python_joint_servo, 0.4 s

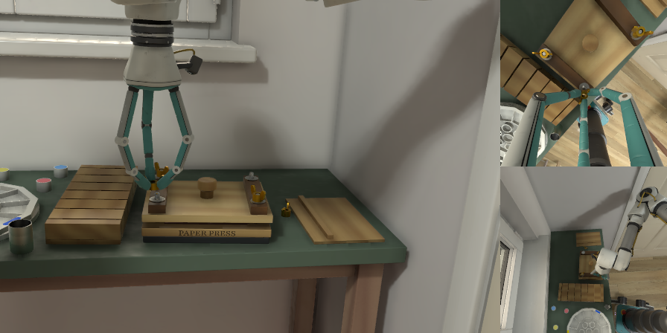R joints 48 64 -82 140 55 -84 -124, 346 -218 97, 0 0 -100, -94 -34 0, 11, tips 0 -12 199, 12 7 200, -9 6 199. Torso joints 443. Base. Camera -451 -380 380, 95 2 -30, 4 -100 5
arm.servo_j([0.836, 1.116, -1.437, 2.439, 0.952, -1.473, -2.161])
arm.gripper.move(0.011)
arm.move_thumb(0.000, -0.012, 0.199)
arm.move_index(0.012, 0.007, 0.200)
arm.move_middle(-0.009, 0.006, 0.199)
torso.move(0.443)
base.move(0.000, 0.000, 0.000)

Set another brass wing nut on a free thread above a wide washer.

arm.servo_j([0.825, 1.116, -1.442, 2.405, 0.939, -1.448, -2.184])
arm.gripper.move(0.000)
arm.move_thumb(0.001, -0.004, 0.196)
arm.move_index(0.001, -0.002, 0.195)
arm.move_middle(-0.001, 0.002, 0.197)
